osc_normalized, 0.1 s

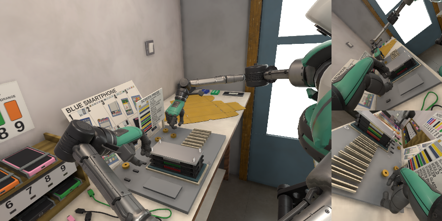R 604 -216 33, 1 3 -100, 17 98 3, 8, tips 17 30 106, 18 64 107, 6 43 74, -9 40 66, -21 39 60. L 505 201 166, 0 -35 -94, 1 94 -35, 17, tips 15 -31 125, 23 -63 125, 6 -63 125, -10 -41 66, -21 -39 59. Base. Camera 198 558 494, 47 -79 -38, -87 -48 -9

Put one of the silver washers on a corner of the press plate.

[0.002, 0.007, -0.005, -0.001, -0.013, -0.014, 0.82, 0.000, 0.000, 0.000, 0.000, 0.000, 0.000, 0.000, 0.000, 0.000, 0.000, 0.000, 0.000, 0.000, 0.000, 0.000, 0.000, 0.000, 0.000, 0.000, 0.000, 0.000, 0.64, 0.000, 0.000, 0.000, 0.000, 0.000, 0.000, 0.000, 0.000, 0.000, 0.000, 0.000, 0.000, 0.000, 0.000, 0.000, 0.000, 0.000, 0.000]
